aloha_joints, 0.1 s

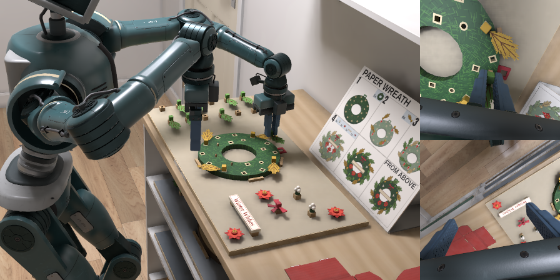R joints 127 57 -97 114 -62 103 -120, 363 -235 1150, 0 0 -100, 0 100 0, 110. L joints 93 27 -103 66 97 -81 -27, 580 185 923, 0 1 -100, 91 41 0, 12. Torso joints 397. Base. Camera 373 -1370 1778, 2 87 -50, 100 0 3
[1.615, 0.465, -1.797, 1.148, 1.687, -1.408, -0.477, 0.11, 2.214, 0.987, -1.700, 1.997, -1.076, 1.794, -2.098, 1.00, 0.397, 0.000, 0.000, 0.000]

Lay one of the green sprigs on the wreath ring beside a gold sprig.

[1.583, 0.369, -1.781, 1.053, 1.678, -1.400, -0.462, 0.10, 2.214, 0.986, -1.699, 1.997, -1.074, 1.794, -2.097, 1.00, 0.397, 0.000, 0.000, 0.000]
